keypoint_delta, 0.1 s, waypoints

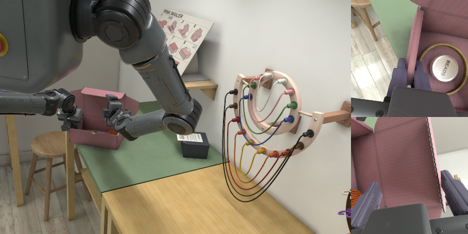R -225 552 1206, -42 18 89, 2 -98 20, 94. L -373 668 1214, 5 85 53, 100 0 -9, 13. Base. Camera 722, 6 42 91, 99 -13 0

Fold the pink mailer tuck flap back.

R499473481499500500499500501 L500500499488499502513499500 B500500500
